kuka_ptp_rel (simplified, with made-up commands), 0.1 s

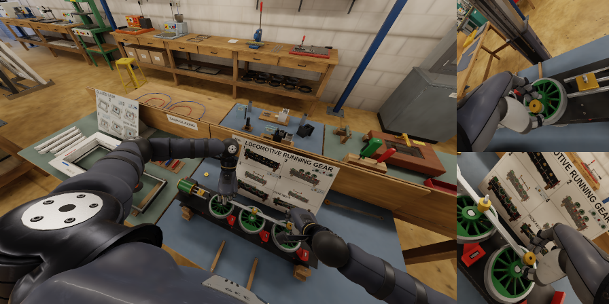R joints 42 46 -84 129 12 -71 67, 385 -94 160, 1 -1 -100, 93 37 0, 31, tips 16 24 124, 23 70 126, 6 70 125, -10 41 65, -22 39 59. L joints 55 43 -78 96 99 -92 -109, 378 187 159, 0 1 -100, 93 37 0, 31, tips 15 -23 124, 24 -69 125, 6 -70 125, -10 -40 66, -22 -40 59. Torso joints 901. Base. Camera 121 35 771, 60 30 -74, 45 -89 0

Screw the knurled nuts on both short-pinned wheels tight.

R: PTP_REL {A1 4.66, A2 1.77, A3 -3.07, A4 -1.87, A5 8.63, A6 8.54, A7 -12.20}
R: GRIP(31.2)
R: SET_ring({ring_x 0.0, ring_y -1.0, ring_z 0.6})
L: PTP_REL {A1 -1.49, A2 3.24, A3 1.03, A4 2.29, A5 0.78, A6 6.47, A7 7.48}
